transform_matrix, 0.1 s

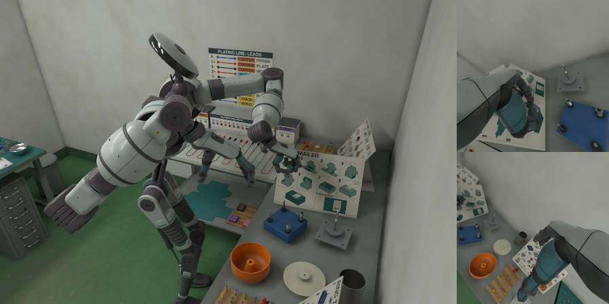R 348 -580 574, 1 0 -100, 100 0 1, 119, tips 21 -14 152, 30 130 154, 6 130 155. L 574 -85 271, 8 2 -100, -98 -16 -8, 5, tips 24 -39 133, 27 -73 135, 9 -56 78. Base. Camera 460 -1360 1127, -11 86 -51, 99 11 -3
right matrix: -0.001 1.000 0.005 0.348 1.000 0.001 0.002 -0.580 0.002 0.005 -1.000 0.574; gripper: 0.119; thumb: 0.021 -0.014 0.152; index: 0.030 0.130 0.154; middle: 0.006 0.130 0.155
left matrix: 0.165 -0.983 0.076 0.574 -0.986 -0.164 0.018 -0.085 -0.005 -0.078 -0.997 0.271; gripper: 0.005; thumb: 0.024 -0.039 0.133; index: 0.027 -0.073 0.135; middle: 0.009 -0.056 0.078
base: 0.000 0.000 0.000

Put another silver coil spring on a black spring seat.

right matrix: -0.001 1.000 0.006 0.348 1.000 0.001 0.003 -0.579 0.003 0.006 -1.000 0.574
left matrix: 0.164 -0.983 0.078 0.568 -0.986 -0.163 0.015 -0.097 -0.002 -0.079 -0.997 0.217; gripper: 0.000; thumb: 0.026 -0.045 0.131; index: 0.028 -0.068 0.133
